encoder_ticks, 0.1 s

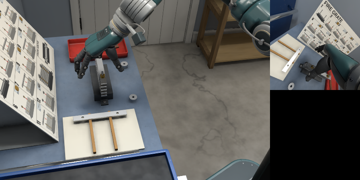R joints -2 102 8 114 74 -67 54, 483 -409 136, -1 0 -100, 92 -38 0, 96, tips 15 -12 123, 24 106 124, 6 106 126, -10 41 66, -22 39 60. Torso joints 556. Camera 825 211 782, -42 -56 -72, -82 57 5
2023,3208,2137,3348,2888,1290,2659,96,15,-12,123,24,106,124,6,106,126,-10,41,66,-22,39,60,556

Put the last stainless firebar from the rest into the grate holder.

2018,3196,2151,3327,2946,1336,2514,96,15,-5,124,24,103,125,6,103,125,-10,41,65,-21,39,60,556
